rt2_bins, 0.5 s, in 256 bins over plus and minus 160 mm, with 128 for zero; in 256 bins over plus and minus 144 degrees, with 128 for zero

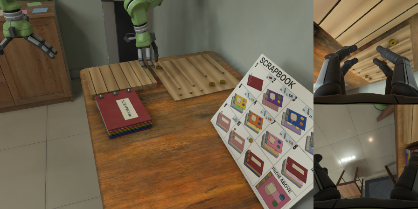R 548 -299 198, 0 0 -100, -7 100 0, 126, tips 18 -100 127, 18 103 129, -18 101 129, -18 -103 128. L 369 157 96, 0 22 -98, -97 23 5, 44, tips 18 32 146, 18 -28 147, -18 -28 147, -18 28 147. Base. Camera 1448 226 654, -81 -3 -59, -4 100 0

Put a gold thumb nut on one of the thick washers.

0 128 128 128 128 128 128 0 128 128 128 128 128 128 128 128 128 128 128 128 77 150 130 132 126 145 191 128 127 128 128 130 127 128 130 127 128 126 127 128 128 128
